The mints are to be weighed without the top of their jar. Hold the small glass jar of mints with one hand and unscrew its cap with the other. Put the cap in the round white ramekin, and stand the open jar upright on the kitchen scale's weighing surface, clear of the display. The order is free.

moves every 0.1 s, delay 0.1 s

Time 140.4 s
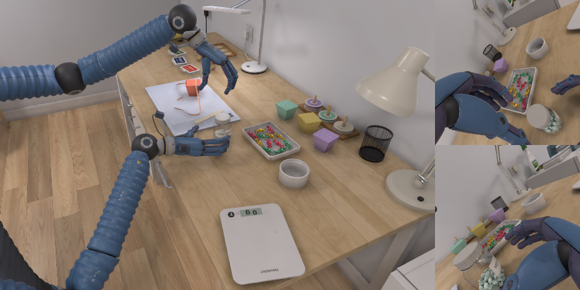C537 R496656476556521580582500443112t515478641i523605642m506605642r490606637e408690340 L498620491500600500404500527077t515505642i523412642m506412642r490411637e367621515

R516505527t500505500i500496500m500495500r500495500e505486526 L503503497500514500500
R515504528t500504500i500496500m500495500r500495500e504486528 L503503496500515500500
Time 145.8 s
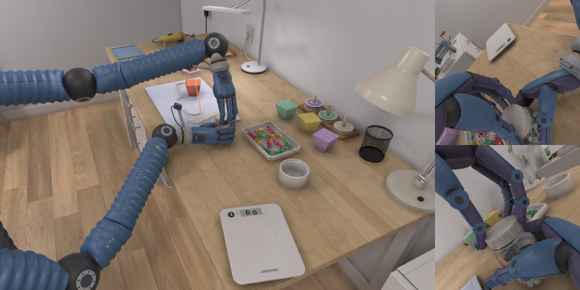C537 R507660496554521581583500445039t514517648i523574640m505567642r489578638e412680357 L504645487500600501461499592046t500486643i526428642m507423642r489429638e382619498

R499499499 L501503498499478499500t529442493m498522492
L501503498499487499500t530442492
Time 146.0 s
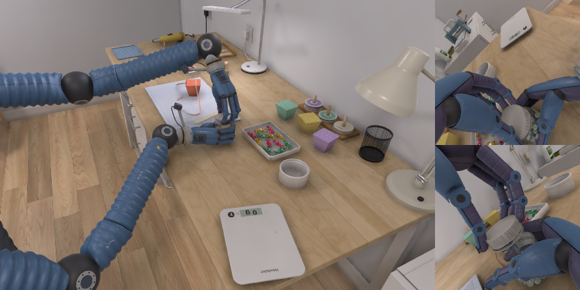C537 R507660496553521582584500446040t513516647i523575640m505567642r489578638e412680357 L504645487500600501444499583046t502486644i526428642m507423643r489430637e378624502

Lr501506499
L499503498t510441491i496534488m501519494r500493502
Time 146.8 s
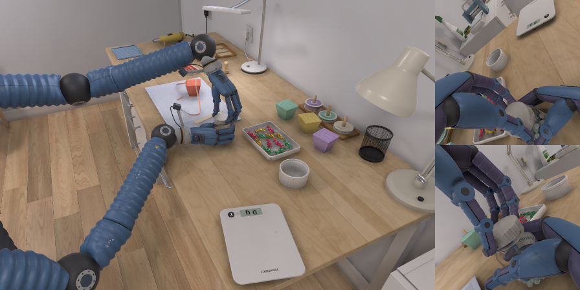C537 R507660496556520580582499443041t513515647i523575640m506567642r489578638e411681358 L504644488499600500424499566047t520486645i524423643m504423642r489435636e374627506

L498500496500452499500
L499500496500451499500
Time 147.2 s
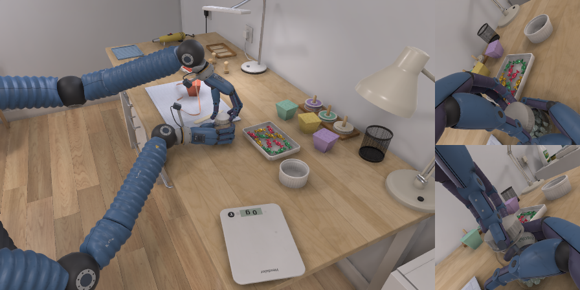C537 R507660496556521580582499443042t513514647i523575641m506567642r489578638e411680358 L504644487498600500400498501047t516485645i525423643m506422643r489430637e368632510

L500500497500448498500t506445492r500504499
Rt506545495i498475495m500486496 L501500498501448499500m500523492r500498501
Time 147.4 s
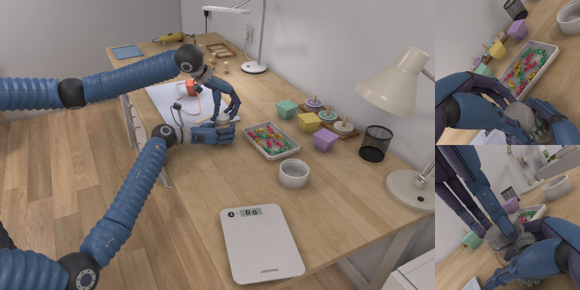C537 R507660496556520580582499443042t513514647i523575641m506567642r489578638e411680358 L504644486499600499407499464048t515485645i526423643m506422643r490433637e369633508

L501500498501454499500e523497476
L500500498502462499500
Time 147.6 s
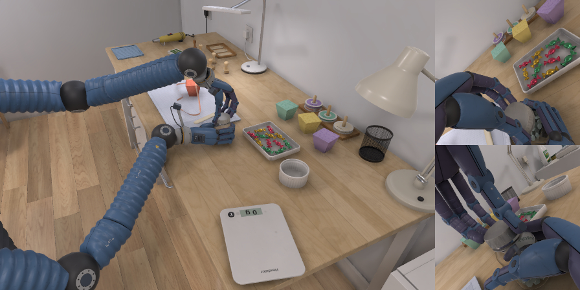C537 R507660496556520580582499443041t514515647i523575640m506567642r489578638e411680358 L504644486499600499426498433048t515485645i526423643m505422643r489432637e373633503

L499500499502472499500r500501500
L499500499502481500500
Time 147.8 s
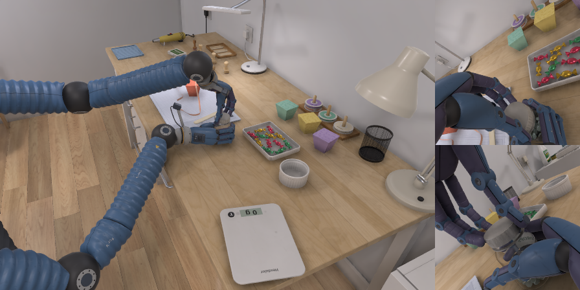C537 R507660496556520580582499443040t515516647i523575640m506567642r490578638e411680358 L504644485500600499445499416048t516485645i526423643m505422643r490431638e377632499

R500498499 L499500500502489500500
Lr500499500
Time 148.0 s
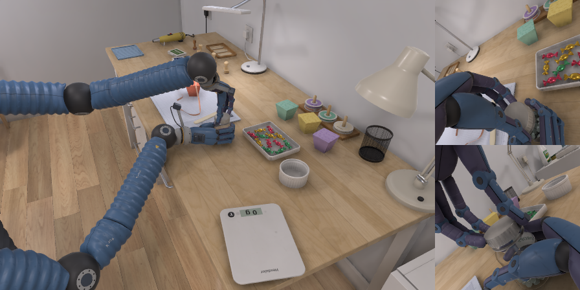C537 R507660496556520580582499443040t515516648i523575640m506567642r490578638e411680358 L504644485500600499455499411048t516485645i526423643m505422643r489431638e380632496

Rt504544494
hold
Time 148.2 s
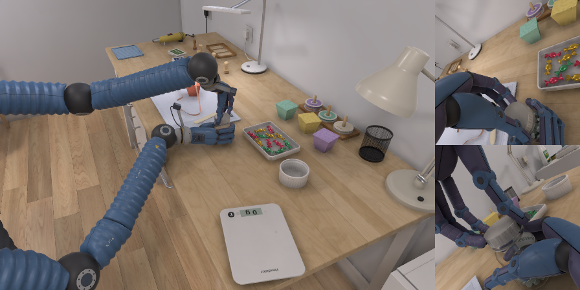C537 R507660496556520580582499443040t515516647i523575640m506567642r490578638e411680358 L504644485500600499457499410048t516485645i526423643m505422643r489431638e380631495

L499498499500500500500m501522492r500502499
hold
hold
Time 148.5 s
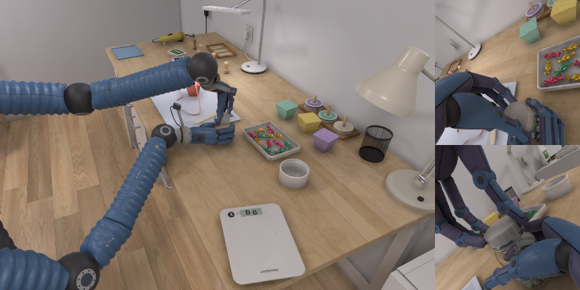C537 R507660496556520580582499443041t515515647i523575640m506567642r490578638e411680358 L504644485499600499456498410047t516485645i526423643m505422643r489431637e381631495

hold
L499498499500500500500
hold
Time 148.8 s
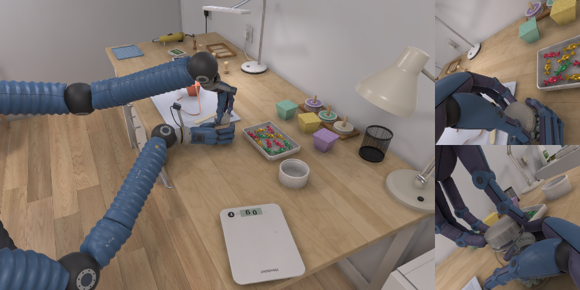C537 R507660496556520580582499443041t515515647i522575640m506567642r490578638e411681358 L504644485499600498456498410047t516485645i526423643m506422643r489432637e381631495

hold
Rm499487496
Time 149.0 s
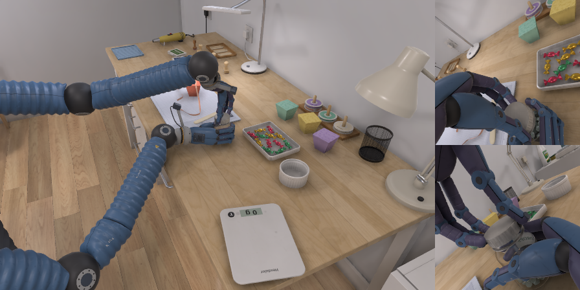C537 R507660496556520580582499442041t514515647i522575640m506567642r490578638e411681358 L504644485499600498456497410047t516485645i526423643m506422643r489432637e381631495

hold
L499499499501499499500t503469499i495522494m500513496
L499500499502498499500t500497500i499502500m500501500r500501500
L499501500503499499500t500501500i501500500m500499500r500499500
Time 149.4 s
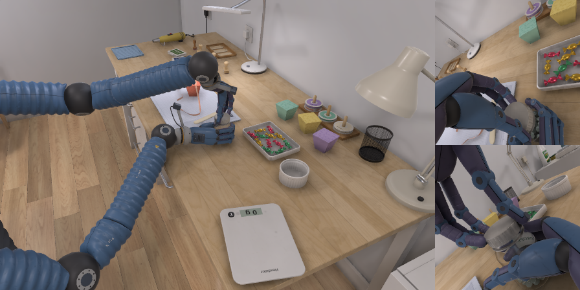C537 R507660496556520580582499443041t514515647i522575640m505567642r489578638e411681358 L504644485499600498457498410049t516486645i525423643m505422643r489432637e381631495

L499500500502502499500i501500500
L498500500501510500500t500499501r500498500
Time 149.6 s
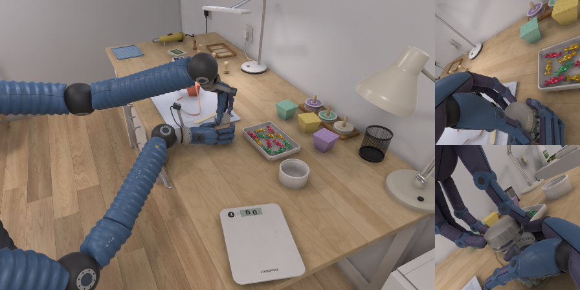C537 R507660496556520580582499443041t515515647i522575640m505567642r489578638e411680358 L504644486500600500457500410053t516489645i526421643m506420643r489432637e381631495

L498500500501523500500t500499501i499499500m500499500r500498500
L498500500500536500500t499503500i499496500m500496500r500495500
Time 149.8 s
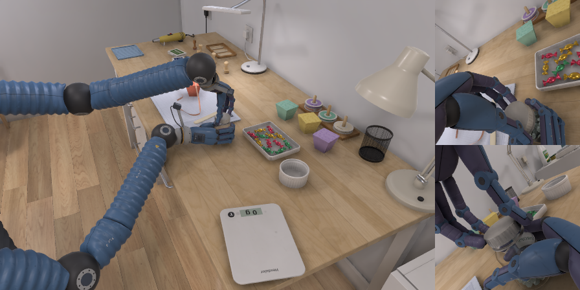C537 R507660496556520580582499442041t515515647i522575640m505567642r489578638e411680359 L504645486500600500448500415054t517489645i526420643m506420643r489430637e379632496

L498500500500547500500t498511498i498493499m500492499r500489500e476506526
L499500501500553500500t498514497i498493499m501492499r500488500
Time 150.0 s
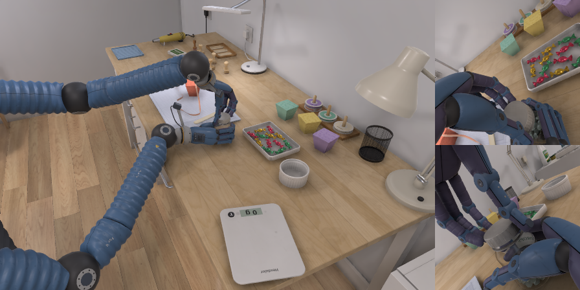C537 R507660496556521580582499443041t515515647i522575640m505567642r489578638e411680359 L504645486499600500425500434058t516491645i525418643m506418643r489427637e375633501

L499498501499554499500t499509497i498498499m500497499r500491500
L499498501498552499500t500503499i499502500m500502500
